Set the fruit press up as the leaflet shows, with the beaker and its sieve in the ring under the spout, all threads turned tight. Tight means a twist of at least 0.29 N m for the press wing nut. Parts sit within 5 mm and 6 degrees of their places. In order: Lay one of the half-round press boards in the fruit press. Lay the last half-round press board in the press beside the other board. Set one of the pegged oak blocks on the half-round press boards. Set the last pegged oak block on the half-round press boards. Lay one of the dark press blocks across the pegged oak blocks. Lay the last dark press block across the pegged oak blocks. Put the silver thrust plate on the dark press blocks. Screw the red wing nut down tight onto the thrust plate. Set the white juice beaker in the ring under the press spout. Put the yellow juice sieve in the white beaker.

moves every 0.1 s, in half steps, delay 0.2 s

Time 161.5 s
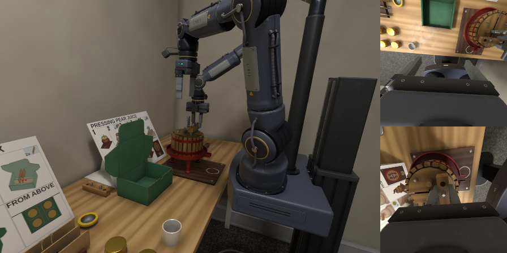C514 R513567503501600501593500462025e575462494 L498522439500600500538500593110e536462370

R501510502
R502510499
R502510499
R503510501
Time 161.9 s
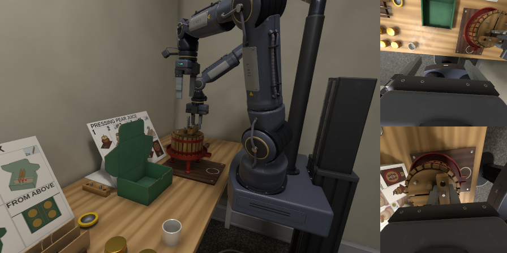C514 R513569503501600500593500462025e574462494 L498522439500600500538500593110e536462370

R502508499
R502508499
R502508499
R503496501
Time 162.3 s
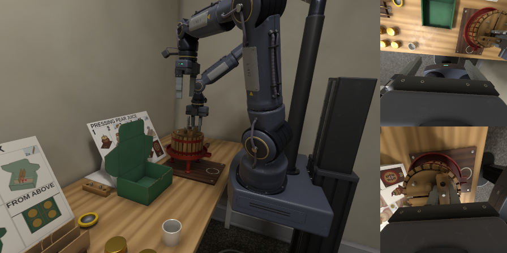C514 R513571503500600500593500462025e572463495 L498522439500600500538500593110e536462370

hold
R502498499
hold
hold
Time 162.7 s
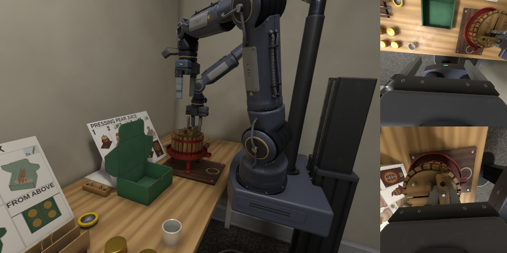C514 R513571503501600500593500462025e572463494 L498522439500600500538500593110e536462370

hold
R502498499500498500510
R502498499500498500507
hold
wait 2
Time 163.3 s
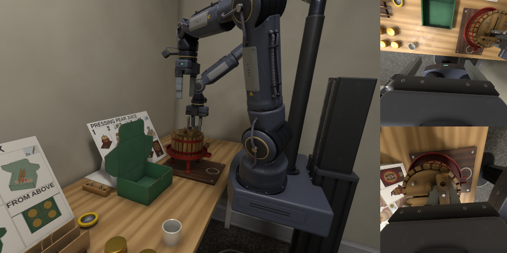C514 R513571503501600500593500463026e572463494 L498522439500600500538500593110e536462370

hold
hold
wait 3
R503472501 L489514490
R504446507 L474534481
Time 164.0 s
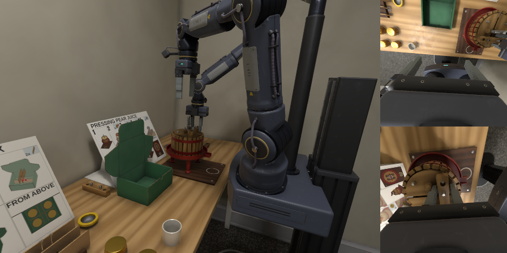C514 R513571503501600500593500463032e572463494 L498522439500600500538500593110e536462370

R511450528498502501500 L458562472
R518468557 L447588465
R522482590 L441602460
R527488613 L438604459
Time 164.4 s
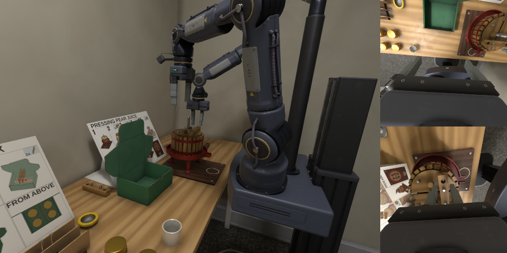C514 R514562508500600500593500462032e580461497 L491532434500600500538500593110e533463370

R532494627 L438606459501502502500
R531500625 L441604460501504502460
R530506621501500502500 L441604460501504502460
R529512619 L443604463501502502460
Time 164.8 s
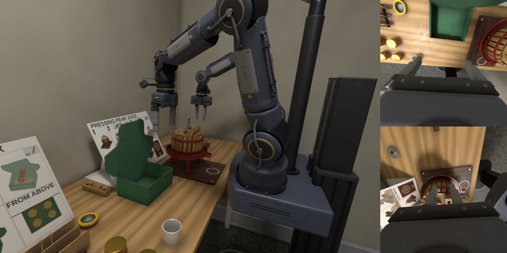C514 R521560533500600499593500462032e581463504 L476556425501600500539500592110e523466374

R528512618 L452608466
R525508610 L465608475498500501460
R523502592 L479598485498498501460
R519502578 L487590491501498502466
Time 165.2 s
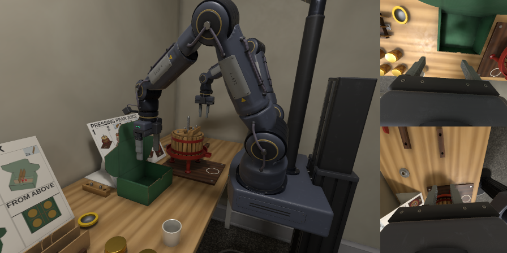C514 R527563560500600499593500462032e575467512 L465580418501600500540500592076e509474378

R512508549 L494570494501500502500
R507514526 L500550496
R505510511 L502526499
hold
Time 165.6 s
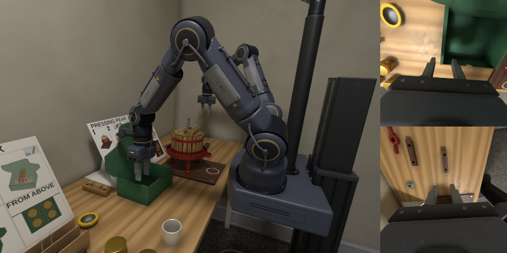C514 R530564574499600499593500462032e571471517 L462598416500600500540500592036e500481382

hold
hold
hold
hold
